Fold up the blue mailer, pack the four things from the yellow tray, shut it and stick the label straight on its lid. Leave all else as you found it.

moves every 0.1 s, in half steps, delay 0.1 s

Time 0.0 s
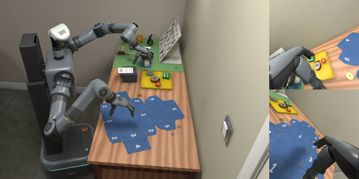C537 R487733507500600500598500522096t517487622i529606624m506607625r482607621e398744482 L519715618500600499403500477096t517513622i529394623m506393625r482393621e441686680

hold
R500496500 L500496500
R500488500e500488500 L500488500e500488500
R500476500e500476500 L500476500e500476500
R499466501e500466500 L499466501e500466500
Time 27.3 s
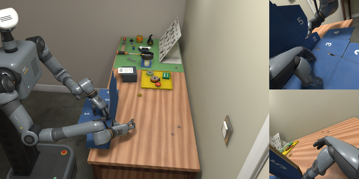C537 R494756506505541591600500494091t517493623i528599625m506603625r487540567e380737466 L452767535500600495412503547067t516495624i527413625m506410625r487460567e376743615

R527532412474496507500t501536501i499483502m500479499 Lm500494501
R496520408474492510500t502534498i499483501m500483499r500500497 Lt499493501
R475512423479490513500t501519496i499489499r500500497 L503532503500500500500m500495501
R466506450489488515500t499473498i501512498m500512501r500500503 Lt500493501
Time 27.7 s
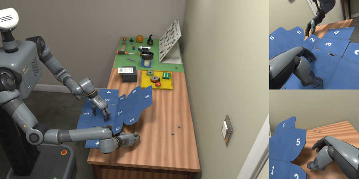C537 R497761490500555583600504498041t518525625i527583627m506583624r487540564e385731461 L453767535500600495412502547067t516495623i527413625m506410625r487460567e376743614

R457500482499488517500m500515501 Lm500496501
R450494504505488517500t499471500 Lt500492500
R468498507502492511500 L501534504m500496501
R493502504501496504500 Lm500497501
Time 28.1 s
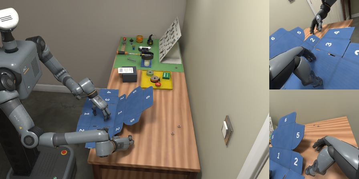C537 R487761484486557581599516506076t517502624i528594625m506594625r487540567e381730455 L453767535500600495412503547067t516495624i527413625m506411625r487460567e376743614

Lt500492500
Lm500498501
Lt501491500m500499501
hold
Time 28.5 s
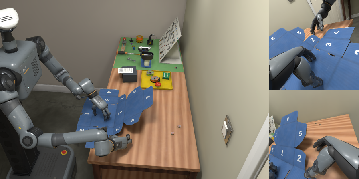C537 R485760485484557581598517508081t517498624i528595625m506595625r487540567e380730454 L453767535500600495412503547067t516495623i527413625m506410625r487460567e376743614

R507506499 Lm500500501
R510508499 Lt501490500
R510506499 Lm500501501
Lt501490501
Lt501489501
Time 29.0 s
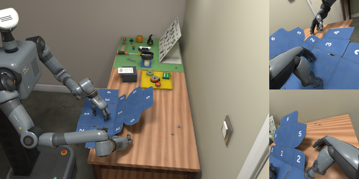C537 R486761485484557581598517508081t517498624i528595625m506595625r487540567e381730455 L453767535500600495412503548067t516495623i527413625m506410625r487460567e376743615

Lm500502501
R504506504501500501500
R502508541508496503500 Lm500503501
R501508582514490507500 Lt501488500
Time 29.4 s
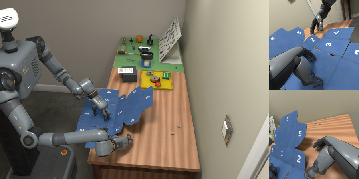C537 R486761486483556581598517508081t517498624i528595625m506595625r487540567e381730455 L453767535500600495412503548067t516495624i527413625m506411625r487460567e376743615

R499508592517496507500
R493508583518508505500
R486508566515512502500 Lt501487500m500504500
R483506553513512499500
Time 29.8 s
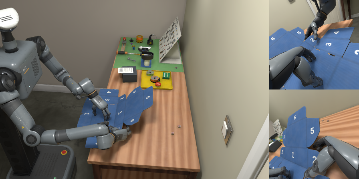C537 R484762505482544588597520510081t517498624i528595625m506595625r487540567e380735462 L453767535500600495412503548067t517495624i527413625m506411625r487460567e376743615

R472504535505508493500 Lm500505500
R462500523499502487500 Lt502486500
R460502524497502481500r500499504
R467508526494504476500 Lt502485500m500505501
